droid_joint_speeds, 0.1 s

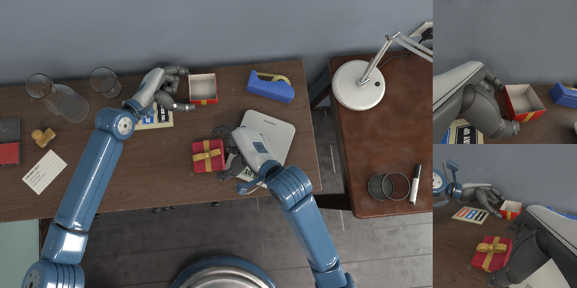R joints 16 17 -10 117 31 -80 41, 718 -131 67, 6 56 -83, 99 -12 -1, 78, tips 21 -1 177, 21 134 179, 9 62 105, -14 57 93, -30 55 84. L joints 56 14 -57 57 80 -36 27, 943 -82 26, -10 -75 -66, -99 14 0, 54, tips 21 -16 176, 22 -119 178, 9 -63 89, -15 -60 80, -31 -59 72. Torso joints 346. Camera 587 -93 1069, 16 -4 -99, -22 -98 0

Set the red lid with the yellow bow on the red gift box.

[-0.08, -0.03, -0.05, -0.06, -0.07, 0.16, -0.05, 0.44, 0.000, 0.019, 0.000, 0.000, 0.000, 0.000, 0.000, 0.000, 0.000, 0.000, 0.000, 0.000, 0.000, 0.000, 0.000, 0.00, 0.00, 0.00, 0.00, 0.00, 0.00, 0.00, 0.72, 0.000, 0.000, 0.000, 0.000, 0.000, 0.000, 0.000, 0.000, 0.000, 0.000, 0.000, 0.000, 0.000, 0.000, 0.000, 0.000]
